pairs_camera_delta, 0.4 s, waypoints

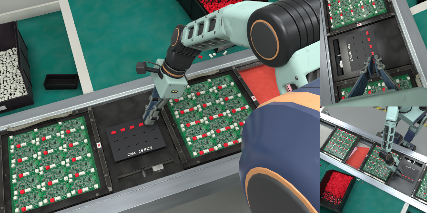R -31 30 1037, -35 68 65, -30 -73 61, 8. Base. Camera 898, -6 -62 -78

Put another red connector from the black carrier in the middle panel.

position x=+144 y=-52 z=+15 rotation rx=-1.2 ry=-3.0 rz=+2.5 grip=-2
